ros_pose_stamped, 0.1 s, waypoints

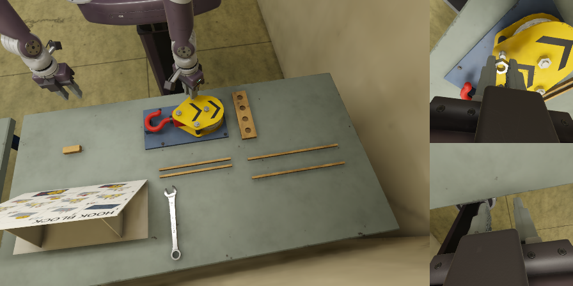R 266 -327 146, -1 0 -100, -1 -100 0, 35. L 308 74 122, 1 -1 -100, 81 59 0, 18. Base. Camera 812 81 816, -39 6 -92, 16 99 0
right_pose: {position: {x: 0.2661, y: -0.3267, z: 0.1458}, orientation: {x: -1.000, y: 0.005, z: 0.003, w: 0.002}}
right_gripper: {position: 0.0351}
left_pose: {position: {x: 0.3085, y: 0.0741, z: 0.1216}, orientation: {x: 0.451, y: 0.892, z: -0.004, w: 0.009}}
left_gripper: {position: 0.0178}
base: {forward: 0.0000, left: 0.0000, turn_left: 0.000}

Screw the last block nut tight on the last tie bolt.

right_pose: {position: {x: 0.2662, y: -0.3266, z: 0.1459}, orientation: {x: -1.000, y: 0.009, z: 0.003, w: 0.001}}
left_pose: {position: {x: 0.3084, y: 0.0772, z: 0.1100}, orientation: {x: 0.452, y: 0.892, z: 0.001, w: 0.008}}
left_gripper: {position: 0.0000}
base: {forward: 0.0000, left: -0.0001, turn_left: 0.000}
